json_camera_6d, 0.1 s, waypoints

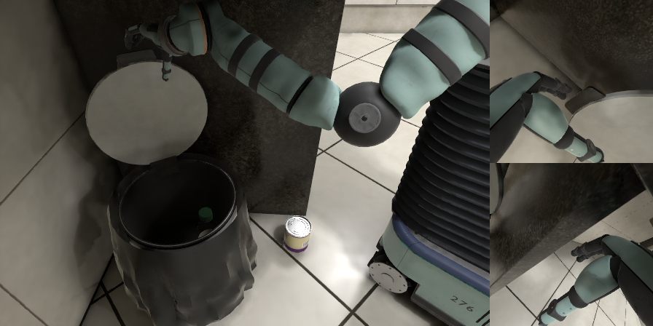R 238 -401 654, 2 75 66, -73 -44 52, 81, tips 13 -10 103, 18 89 104, 3 90 105. L -202 -219 634, -42 43 80, 70 72 -2, 81, tips 12 11 103, 18 -89 104, 3 -89 106. Camera 884, -2 -75 -66
{"right": {"position": [0.238, -0.401, 0.654], "rotation": [-0.681, 0.495, -0.539, -0.732, -0.439, 0.521], "gripper": 0.081, "thumb": [0.013, -0.010, 0.103], "index": [0.018, 0.089, 0.104], "middle": [0.003, 0.090, 0.105]}, "left": {"position": [-0.202, -0.219, 0.634], "rotation": [0.580, -0.548, 0.602, 0.697, 0.717, -0.019], "gripper": 0.081, "thumb": [0.012, 0.011, 0.103], "index": [0.018, -0.089, 0.104], "middle": [0.003, -0.089, 0.106]}}

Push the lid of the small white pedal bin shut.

{"right": {"position": [0.239, -0.401, 0.654], "rotation": [-0.681, 0.494, -0.540, -0.732, -0.440, 0.520], "gripper": 0.081, "thumb": [0.013, -0.010, 0.103], "index": [0.018, 0.089, 0.104], "middle": [0.003, 0.090, 0.105]}, "left": {"position": [-0.222, -0.237, 0.672], "rotation": [0.561, -0.553, 0.616, 0.714, 0.700, -0.022], "gripper": 0.081, "thumb": [0.012, 0.010, 0.103], "index": [0.018, -0.089, 0.105], "middle": [0.003, -0.089, 0.105]}}
